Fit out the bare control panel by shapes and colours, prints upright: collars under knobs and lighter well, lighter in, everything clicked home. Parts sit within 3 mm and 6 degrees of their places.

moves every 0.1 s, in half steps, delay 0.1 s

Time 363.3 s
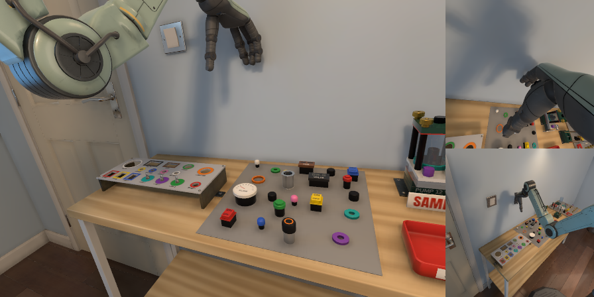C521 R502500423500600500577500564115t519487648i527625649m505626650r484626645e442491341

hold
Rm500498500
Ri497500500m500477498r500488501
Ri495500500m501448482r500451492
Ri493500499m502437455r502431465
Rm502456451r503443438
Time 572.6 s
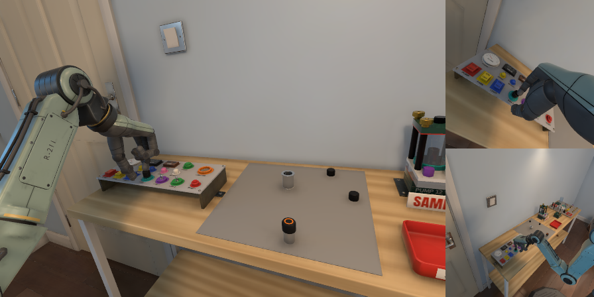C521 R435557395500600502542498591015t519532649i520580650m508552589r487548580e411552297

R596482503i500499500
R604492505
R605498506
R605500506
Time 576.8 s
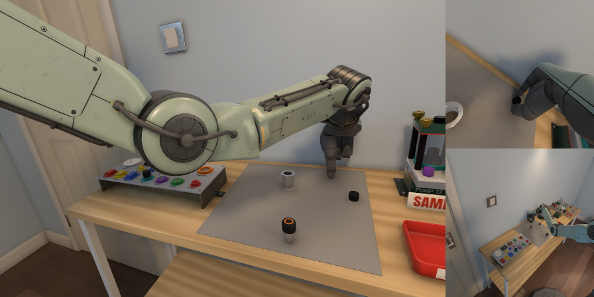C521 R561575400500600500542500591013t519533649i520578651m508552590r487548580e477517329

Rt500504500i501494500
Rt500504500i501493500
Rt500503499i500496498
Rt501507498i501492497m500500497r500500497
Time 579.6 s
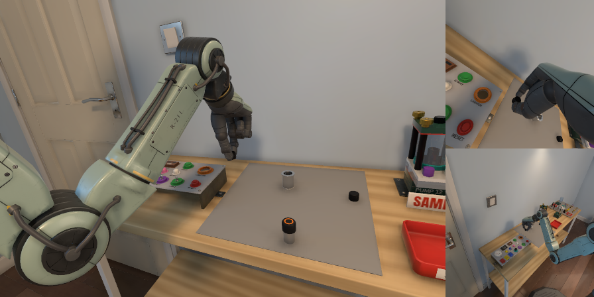C521 R493553397501600501543499590006t520537648i522571651m508554576r486552567e435546318

R392502497
R394500498
R398500496
R402502496
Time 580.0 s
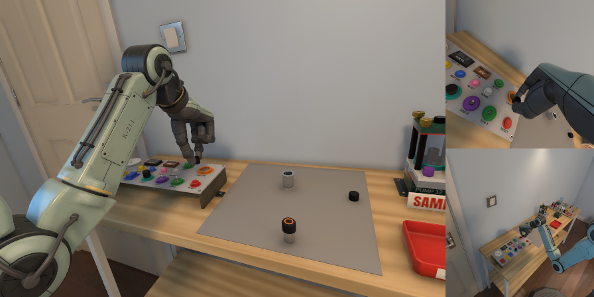C521 R470553397501600500543499590006t520537648i522571651m508554576r486552567e422549312

R414502497
R428504497
R453514498
R481522500
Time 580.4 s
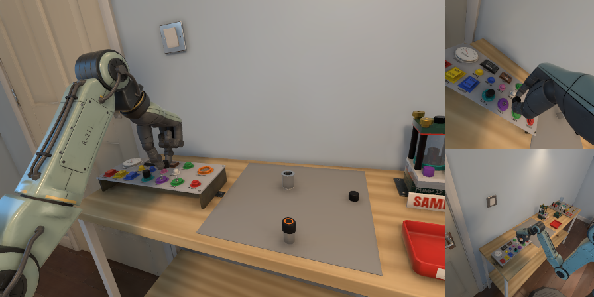C521 R450554396500600500543500590006t520537648i522571651m508554576r486552567e415551305

R496520500
hold
hold
hold
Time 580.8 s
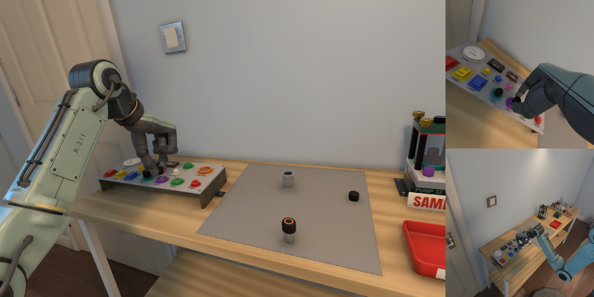C521 R448557396500600500543500591006t520537648i522571651m508554576r486552567e413551303

hold
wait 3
R501502503499500502500
R501506503
R502508501499500502500
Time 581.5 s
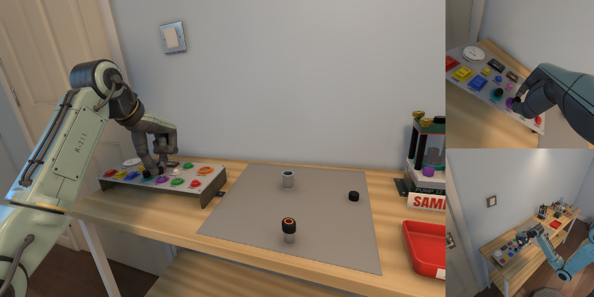C521 R448558396499600500542501591006t520537648i522571651m508554576r486552567e414551303

R500508500
R500508500
R500508500
R500508500
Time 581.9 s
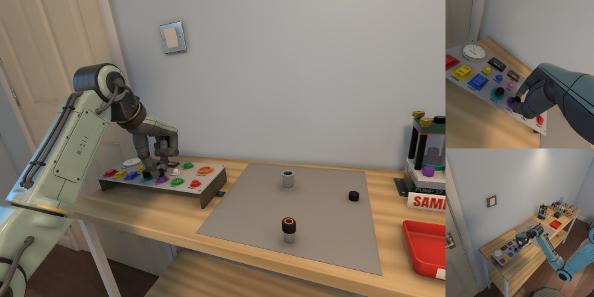C521 R448560396498600499542501591006t520537648i522571651m508554576r486552567e414551303

R500508500
hold
hold
hold
hold
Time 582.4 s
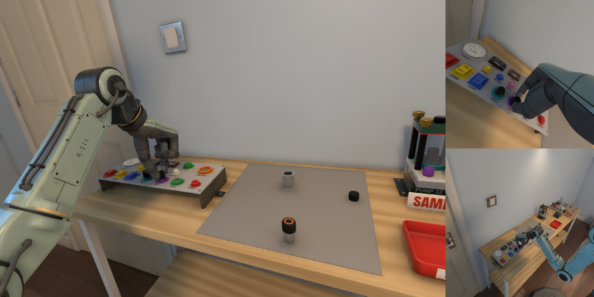C521 R448561396499600499542501591006t520537648i522571651m508554576r486552567e413552302

hold
Rt502507499i501493498
R500498500t500502500i500498500
Rt500499500i500501500
hold
Ri500501499
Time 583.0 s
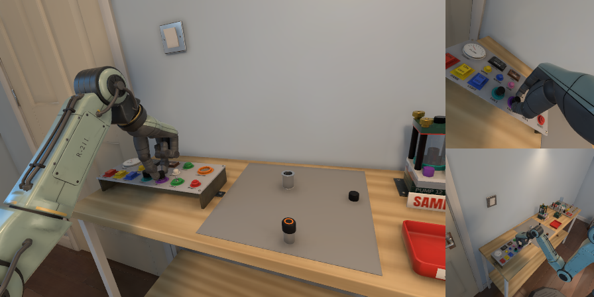C521 R448561396499600499542501591008t520536649i521572651m508554576r486552567e413552302

R500496500t500499500
R500486500t500496500i500504500
R499476497t500494500i499507500m500498504r500498504
R496478488t500497500i499505500m500499504r501497508
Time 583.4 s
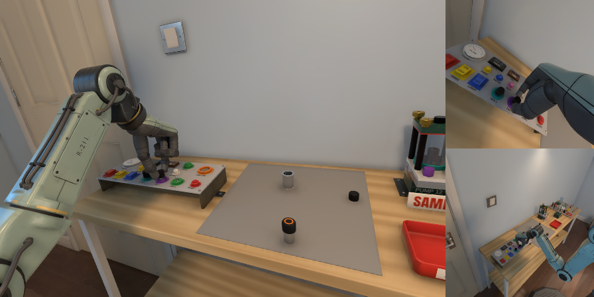C521 R448559396499600499542501591011t520534649i522574650m508554576r486552567e414551303

R491486477501500498500t499500500m500499509r501497508
R490496472t500502500r500499506
R490506472t500502500m500501505r500499504
R493516481m500500503r500500503
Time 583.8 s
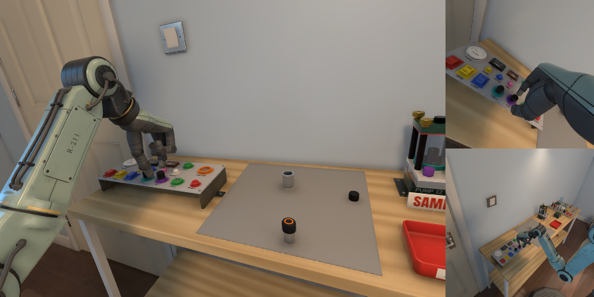C521 R446556392499600500542500591015t519532649i521580650m508552585r487549576e412552300

R497526491t500501500m500500503
R498532496498500499500
R498538496i500499500m500500502
R499540494
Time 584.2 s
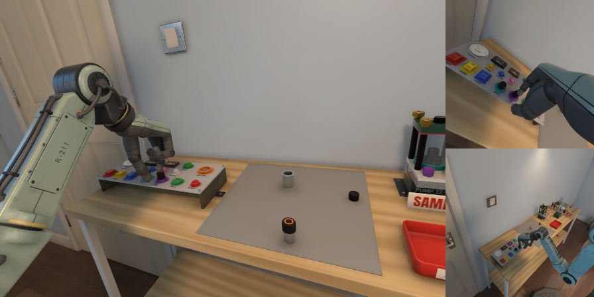C521 R445558390501600503543497590013t520533649i521579650m508552588r487549579e410552295

hold
hold
R500516496t500495500i499505501
R509496494t500493500i499510501
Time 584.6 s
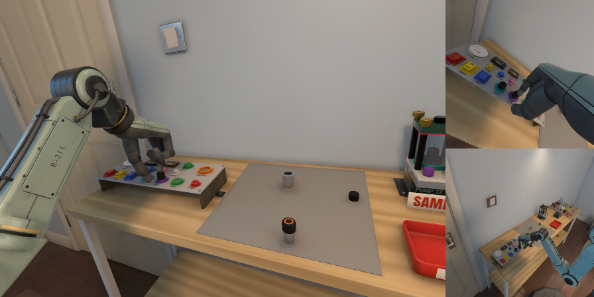C521 R446558390502600505542495590013t520533649i521578649m508552589r487549579e410552293

R543484492i498509501
R580476487
R597482482i500500499
R605492482t500499500i500498499
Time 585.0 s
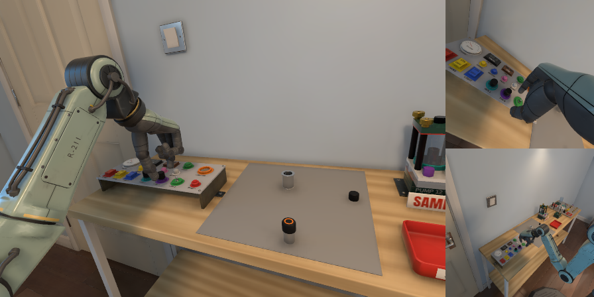C521 R454555388500600501542499591024t519527649i519589651m508552589r487549579e413552300

R605498485
R605500485i500499500
R605500482
R605500482
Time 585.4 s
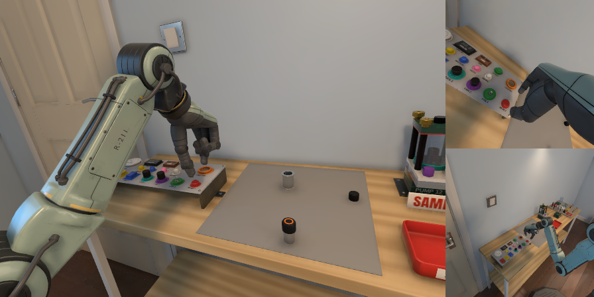C521 R477554384499600500542500591024t519526649i519587650m508552589r487549579e423550306

R605500482
R605500482
R605500482
R605500482
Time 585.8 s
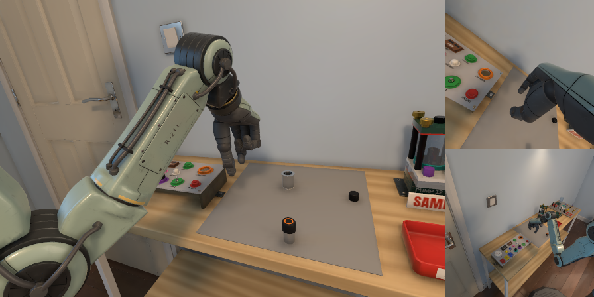C521 R501554380499600500542500591024t519526649i519586650m508552589r487549579e436547311

R604500484
R604498484
R604498484
R606500483
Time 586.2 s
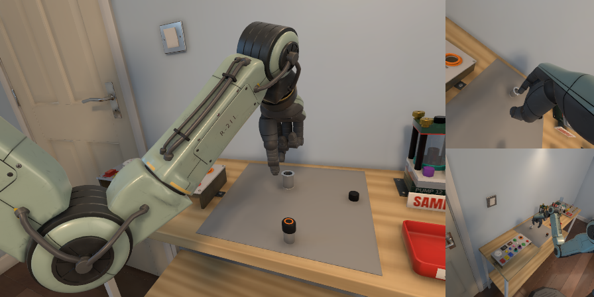C521 R524554376499600500542500591024t519526649i519586650m508552589r487549579e451541313

R605504482
R604508484
R595524485
R582540487
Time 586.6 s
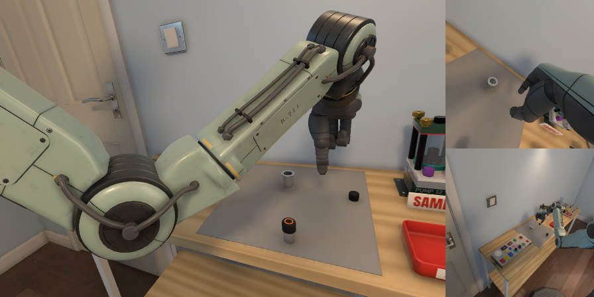C521 R547555372499600500542500591024t519526649i519586650m508552589r487549579e466532314

R556552491
R532556495
R513548499
R502536501
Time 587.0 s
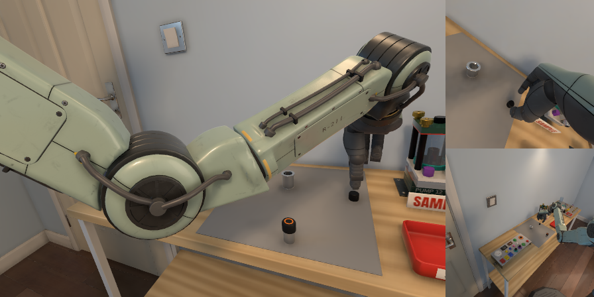C521 R561565369499600500542500591024t519526649i519586650m508552589r487549579e474527314

R498520503
hold
hold
hold
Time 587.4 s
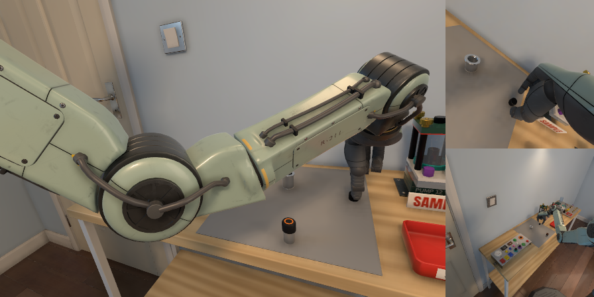C521 R562570369500600500542500591024t519526649i519586650m508552589r487549579e473527313

hold
R499510502t500504500i500498500
R498520503t500505500i500496500
R499524502t500505500
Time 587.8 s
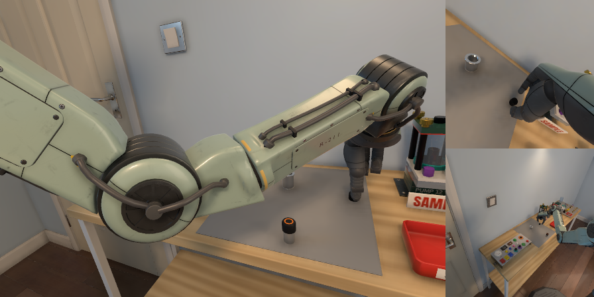C521 R561572369500600500542500591022t520528649i520586650m508552589r487549579e472528313

R500518500t500505500i501496500
R498510499t500504500i501496500
Rt500504500i500496500
R500500500t500504500i500496500
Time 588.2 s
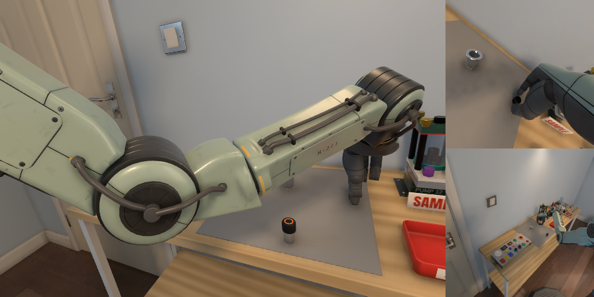C521 R561575370500600500542500591013t520534649i521580650m508552589r487549579e472528313

Rt500504500i500496500
Rt500504500i501496500
Rt500504500i501496500
Rt499505500i500496500
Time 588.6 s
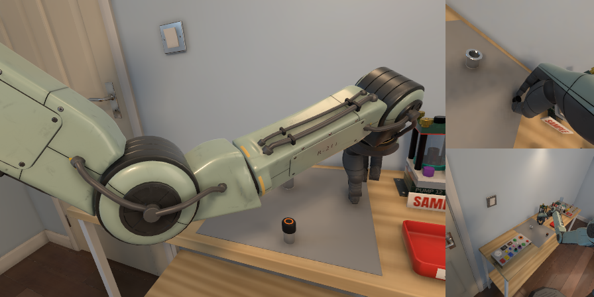C521 R561575370500600500542500591006t520539649i521576650m508552589r487549579e472528313

Rt500502499i500499499
Rt501505498i501495498m500500498r500500498
Rt501509497i501491497m500499496r500500496
hold
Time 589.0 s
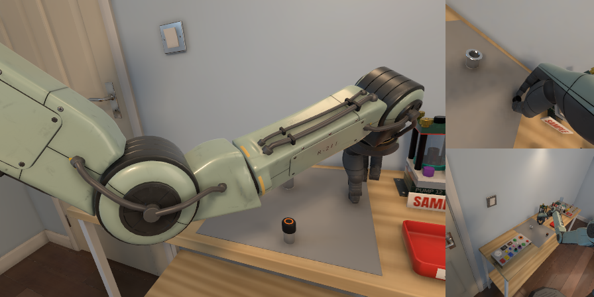C521 R561575370500600500542500591004t520540648i521575649m508552588r487549578e472528313

Rm500500496r500500497
R500496500m500500496r500500497
R500478500m500500496r500500497
R497456501m500500496r500501497
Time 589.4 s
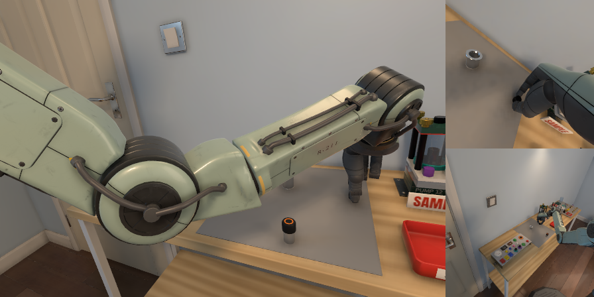C521 R561574370500600500542500591004t519540648i521574649m508552583r487549574e472528313

R486430503m500500496r500501497
R470418507
R440428511t502509497m500501497r500501497
R415450517
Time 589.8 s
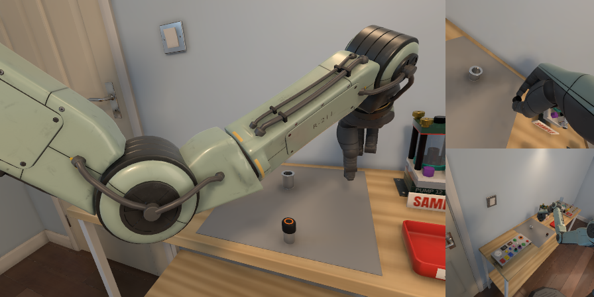C521 R556559371501600500543499590004t519540648i521574649m509552578r487550570e471528314

R400474521
R395490522t501508498m500501499r500501499
R393498521
R394500520
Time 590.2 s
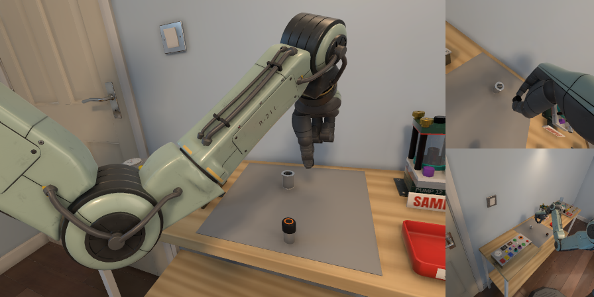C521 R535553375501600500543499590004t520540648i521574649m509554576r487551568e459537314

R394502520
R393502521
R393502521
R393502521
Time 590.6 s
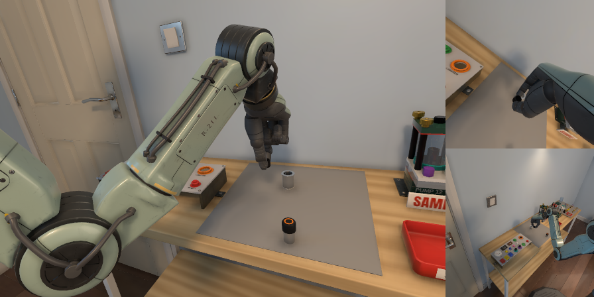C521 R512553380501600500543499590005t520540648i521574649m509554576r487551568e444544313

R394502520
R394500520
R394500520
R396500521
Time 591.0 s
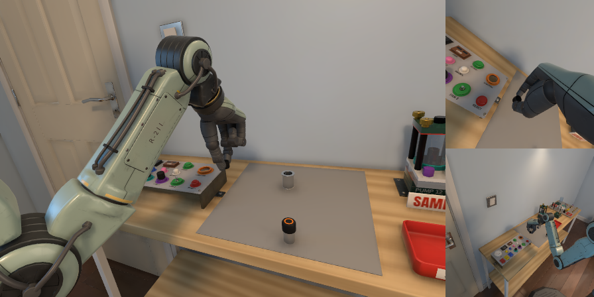C521 R488553384501600500543500590005t520540648i521574649m509554576r487551568e430548310

R399500520
R404502519
R417504518
R434504514
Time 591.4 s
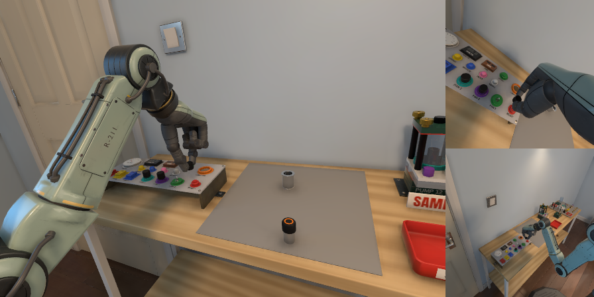C521 R466554389501600500543500590005t520540648i521574649m509554576r487551568e420551306

R461514508
R486522503
R498518499
R500506500
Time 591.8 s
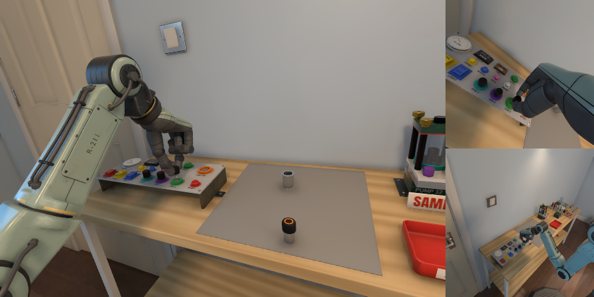C521 R459557390500600500543500591005t520540648i521574649m509554576r487551568e415551303

hold
hold
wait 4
R498504499499500502500
R497506498
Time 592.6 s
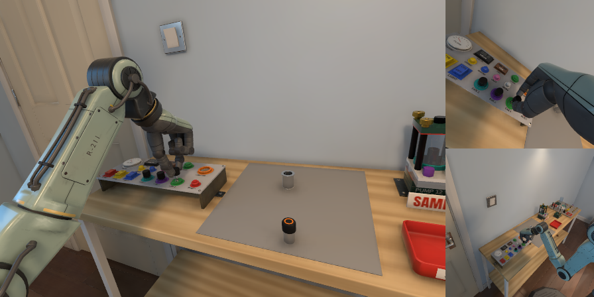C521 R459557390500600500542500591005t520540648i521574649m509554576r487551568e415551302

R498508499
R500508500
R500510500
R500510500
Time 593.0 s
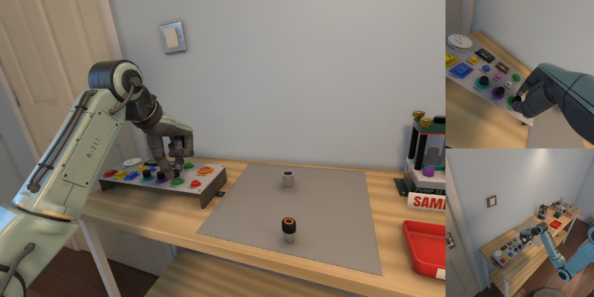C521 R459559390499600500542501591005t520540648i521574649m509554576r487551568e415552301

R500508500
R500506500
hold
hold
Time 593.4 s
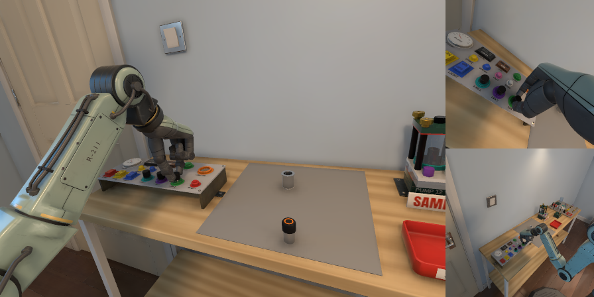C521 R459561390499600500542501591004t520540648i521574649m509554576r487551568e414552300

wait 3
Rt501504499i501496499
R500498500t500499500i500499500
Ri500501500
hold
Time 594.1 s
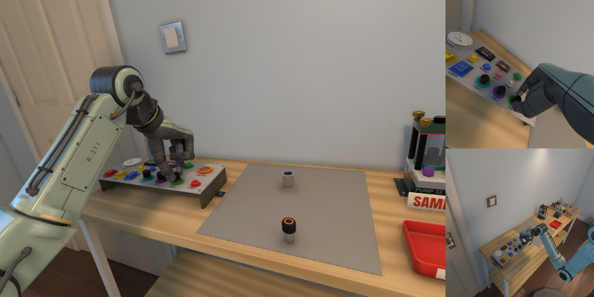C521 R459561390499600500542501591006t520540648i521575650m509554576r487551568e414552300

Rt500499500i500501500
R500496500i500501500
R498486499t500498500i499502500
R499478497t500499500
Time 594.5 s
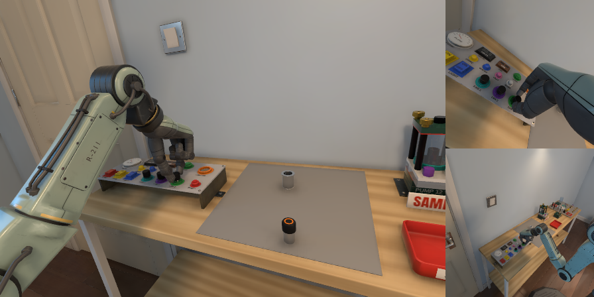C521 R459560390499600500542501591008t520538648i521577650m509554576r487551568e414552301

R498480489t500497500i500501500m500500502r500498505
R493486478t500497500m500498508r500499506
R491496473t500497500m500498507r500499506
R493506474501500498500m500497506r500499506
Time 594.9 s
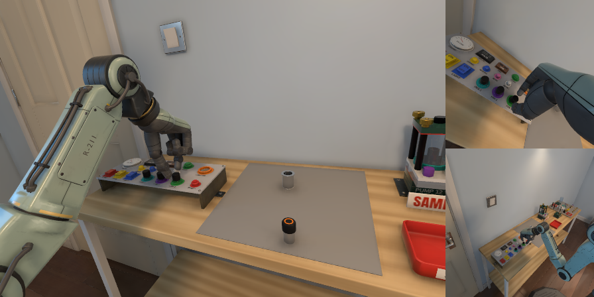C521 R458556388500600500542500591011t519535648i521578650m509553579r487550572e414552301

R495518485m499499504r500499505
R497528493r500499504
R498532496i499501501m500501502
R498538496m500501502
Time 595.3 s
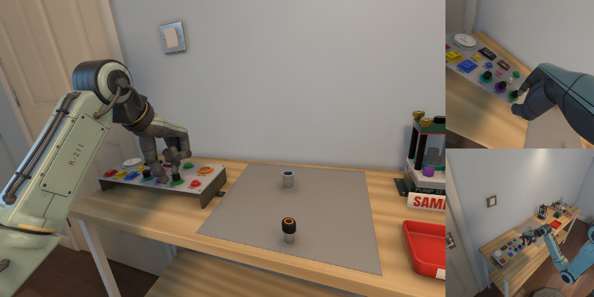C521 R457558385501600502543498590011t519534648i521578649m508551586r487549578e411552296

R499538497m500501502
Ri499503502m500501502
Ri499504502
Ri499505502
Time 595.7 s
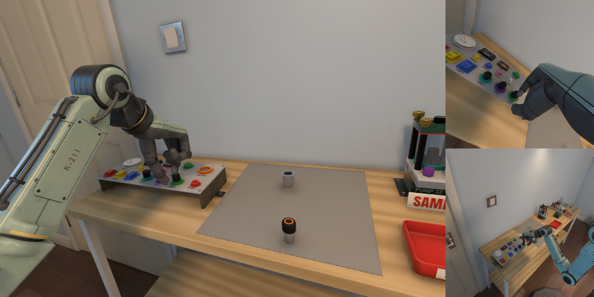C521 R457558385502600505543495590010t519534648i521576649m508552588r487548579e410552294

R499534494t500497500i498508502
R500516496t500494501i498513502
R509496497t500491500i498518501
R546484503t500490500i498522500m500500501
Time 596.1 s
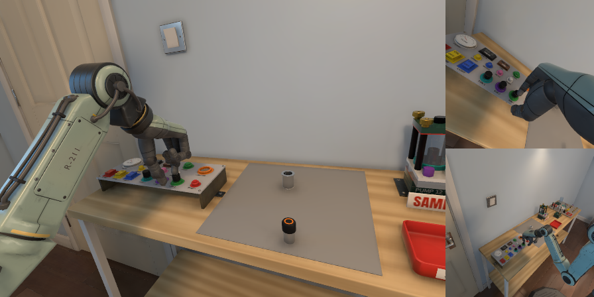C521 R457558384501600503542497591017t519530649i520580650m508552589r487548579e410552294

R580476509t500492500i499514500
R597482508i500501500
R604492508i501494500
R606498509
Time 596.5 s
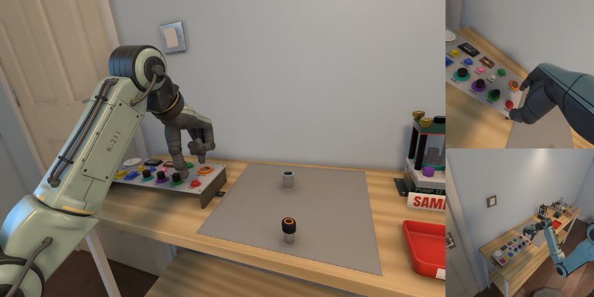C521 R474554385500600500542500591035t519521649i519597650m508552590r487548579e420551305

R607500507
R607500507
R605500506
R604500508
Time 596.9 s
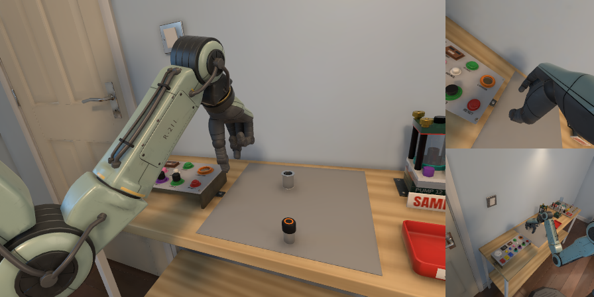C521 R498554387499600500542500591033t519520649i519593650m508552590r487548579e434547313

R604500508
R602506509
R594512509
R572526506
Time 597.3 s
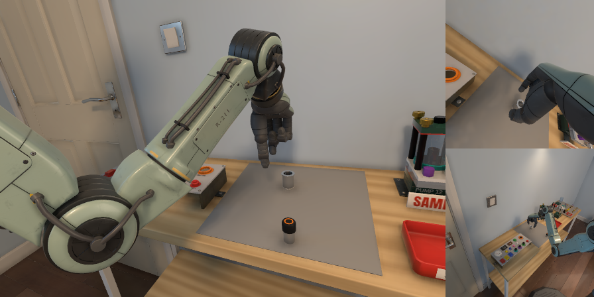C521 R521555388499600500542500591033t519520649i519593650m508552590r487548579e448541318

R547540504
R524542504
R506534502
R499520502
